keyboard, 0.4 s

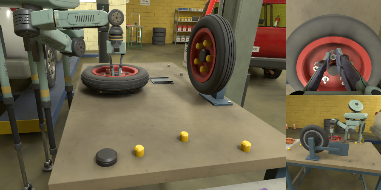R -117 257 959, 0 100 0, -99 0 -16, 16. Base. Camera 357, 1 35 93, 100 -3 0

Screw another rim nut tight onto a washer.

> e46 x6
